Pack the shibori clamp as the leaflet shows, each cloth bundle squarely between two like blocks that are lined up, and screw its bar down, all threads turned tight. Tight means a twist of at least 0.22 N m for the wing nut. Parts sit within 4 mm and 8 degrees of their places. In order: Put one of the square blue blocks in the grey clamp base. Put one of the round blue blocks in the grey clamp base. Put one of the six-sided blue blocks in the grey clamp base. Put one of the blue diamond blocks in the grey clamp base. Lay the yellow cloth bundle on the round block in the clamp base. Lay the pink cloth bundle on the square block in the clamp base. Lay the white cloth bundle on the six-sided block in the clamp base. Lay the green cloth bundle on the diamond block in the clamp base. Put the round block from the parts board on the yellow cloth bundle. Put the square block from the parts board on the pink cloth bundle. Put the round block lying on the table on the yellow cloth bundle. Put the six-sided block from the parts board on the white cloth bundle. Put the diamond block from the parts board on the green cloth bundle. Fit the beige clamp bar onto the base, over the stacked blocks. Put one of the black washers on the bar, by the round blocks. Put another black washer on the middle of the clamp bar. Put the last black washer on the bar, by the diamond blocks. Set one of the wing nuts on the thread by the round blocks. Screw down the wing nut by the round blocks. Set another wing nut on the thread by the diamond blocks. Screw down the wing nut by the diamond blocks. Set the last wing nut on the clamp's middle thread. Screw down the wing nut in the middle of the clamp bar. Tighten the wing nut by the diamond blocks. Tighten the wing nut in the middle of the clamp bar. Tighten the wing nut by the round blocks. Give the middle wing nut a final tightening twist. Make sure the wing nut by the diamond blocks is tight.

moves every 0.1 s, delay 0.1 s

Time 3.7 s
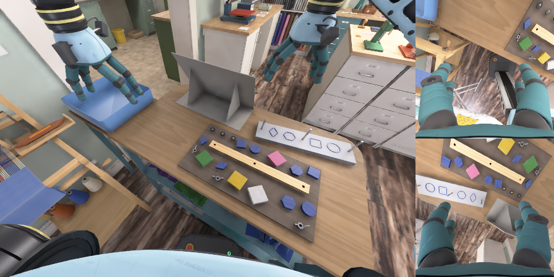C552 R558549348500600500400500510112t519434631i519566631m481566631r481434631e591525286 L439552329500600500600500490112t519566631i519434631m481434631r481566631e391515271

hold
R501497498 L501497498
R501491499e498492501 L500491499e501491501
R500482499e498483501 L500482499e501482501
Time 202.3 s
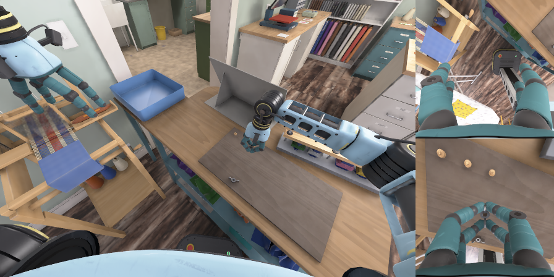C552 R548621338500600501593501463000t518494630i519507631m481507630r481493630e600566284 L419553318500600500600500490112t519566631i519434631m481434631r481566631e379532262

R578482513499487500500
R576482518500488500500
R570482521500489500500
R563484522500490499500
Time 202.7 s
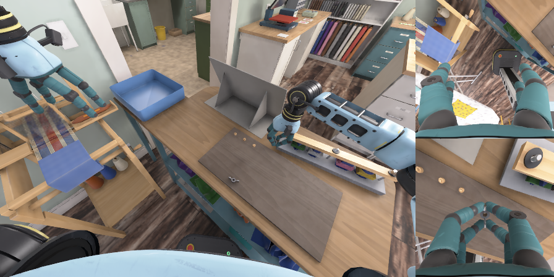C552 R573616343499600500597501477000t518494630i519507631m481507630r481493630e610562276 L419553318500600500600500490112t519566631i519434631m481434631r481566631e379532262

R553486520500492499500
R542489518
R529492513501497499500
R517495508501498499500
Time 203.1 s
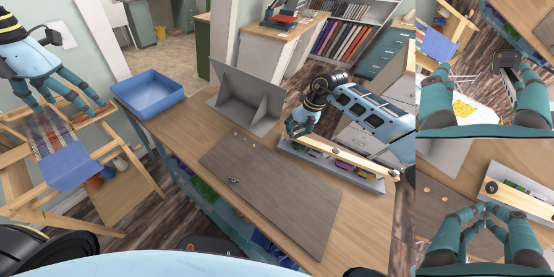C552 R589612350499600500599501485000t518494630i519507631m481507630r481493630e611559276 L419553318500600500600500490112t519566631i519434631m481434631r481566631e379532261

hold
hold
hold
hold
hold
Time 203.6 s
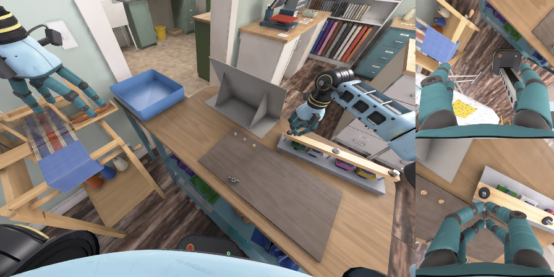C552 R592611351500600501599500486000t518494630i519507631m481507630r481493630e610558276 L419553318500600500600500490112t519566631i519434631m481434631r481566631e379532261

hold
R499499499
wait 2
R501503512
R502506523
R502509523
R501509514500500500500
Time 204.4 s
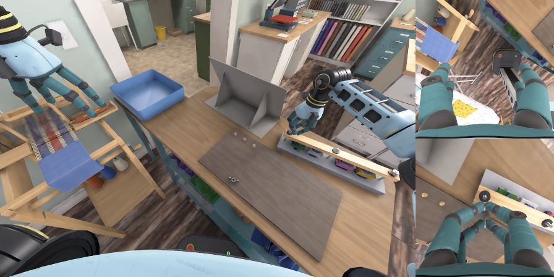C552 R592611355500600500599500486000t518494630i519507631m481507630r481493630e608558279 L419553318500600500600500490112t519566631i519434631m481434631r481566631e379532262

R501509505
R501508500
R501507499
R500507499
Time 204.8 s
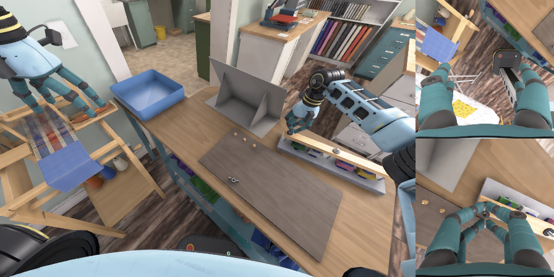C552 R593614358500600500599500486000t518494630i519507631m481507630r481493630e604559282 L419553318500600500600500490112t519566631i519434631m481434631r481566631e379532261

R500507499
R500508499
hold
R499503498
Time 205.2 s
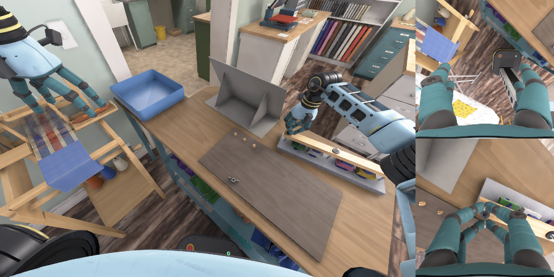C552 R593617358500600500599500486000t518494630i519507631m481507630r481494630e604560282 L419553318500600500600500490112t519566631i519434631m481434631r481566631e379532261

hold
hold
hold
R499502498500523500500t500519490i500469479m500470479r500529480
R499502498500546500500t500517491i500471481m500472481r500527482
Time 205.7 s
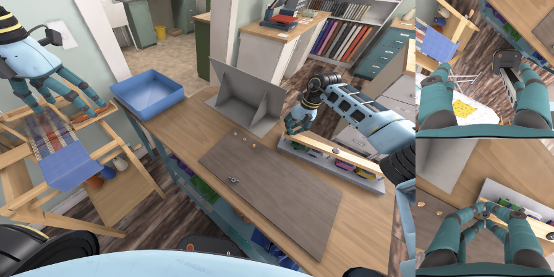C552 R593617358500600500599500486000t519494630i519507631m481507630r481494630e604560282 L419553318500600500600500490112t519566631i519434631m481434631r481566631e379532262

R499502498500565500500t500516492i500473483m500473483r500526484
R499502498500573501500t500515493i500474484m500474484r500525485
R499502498500576501500i500475485m500475485r500524486
R499502498500577500500t500515493i500476485m500476485r500523486
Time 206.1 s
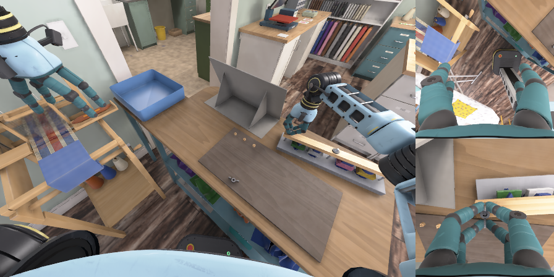C552 R593617358500600500582500443000t519494630i519507631m481507630r481493630e604561282 L419553318500600500600500490112t519566631i519434631m481434631r481566631e379532262

R499502498500577500500t500514493i500476486
R499502498500577500500m500477486r500523487
R499501498501576500500i500477487r500522487
R499501498500573500500t500511495i500483491m500482490r500517491
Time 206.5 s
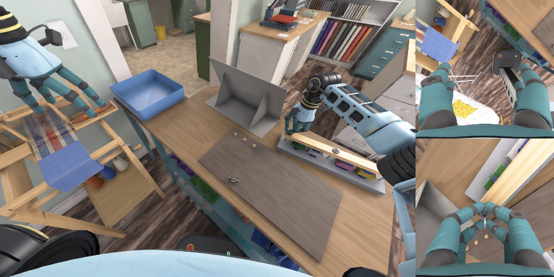C552 R593617358500600500502500400000t519493631i519507630m481507630r481493630e604562282 L419553318500600500600500490112t519566631i519434631m481434631r481566631e379532261

R499501498500553500500t500504498i500494497m500494497r500506497
R499501498500531501500t500499500i500501500m500501500r500499500
Rt500497500i500503500m500503500r500497500
Rt500496500i500505500m500505500r500496500
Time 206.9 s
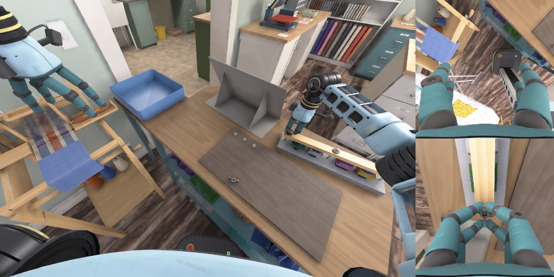C552 R593617358500600500442501418000t519492631i519508631m481508630r481492631e603562282 L419553318500600500600500490112t519566631i519434631m481434631r481566631e379532261

Rt500494500i500507500m500507500r500494500
Rt500495500i500505500m500505500
hold
Rt500499500
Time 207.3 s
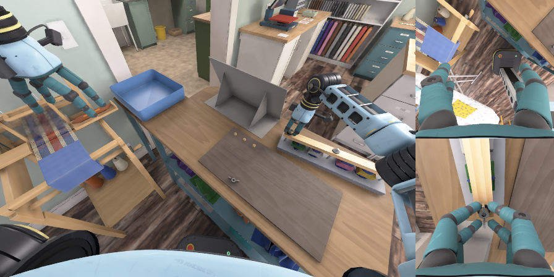C552 R593618358500600500439500421010t519486631i519513631m481513631r481487631e604563282 L419553318500600500600500490112t519566631i519434631m481434631r481566631e379532261

hold
Rt500501500
R500499499
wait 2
R501493499501500501500
R501486499503500503500
R502480501506500507500
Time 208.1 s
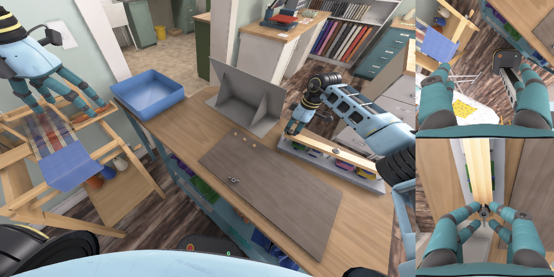C552 R593617358499600501439500421013t519485631i519515631m481515631r481485631e604562282 L419553318500600500600500490112t519566631i519434631m481434631r481566631e379532261

R502479504509500511500t500505500i500496500m500496500r500505500
R503483511512500516500
R504489516513500518500t500505500
R504495518514500518500t500505500i500496500m500496500r500505500
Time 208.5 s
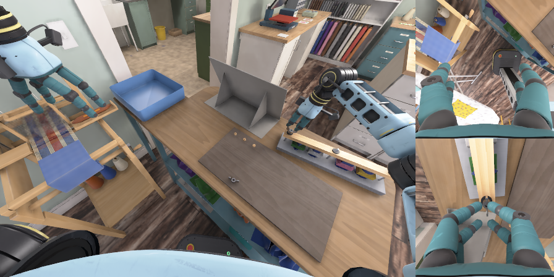C552 R593611361487599510439500421006t519489631i519512631m481512631r481488631e607561279 L419553318500600500600500490112t519566631i519434631m481434631r481566631e379532262

R504500516514500517500t500505500i500496500r500505500
R504505511512500514500t500505500i500496500m500496500r500505500
R503508505510500511500i500496500m500496500r500505500
R502509499506500507500i500496500r500503500
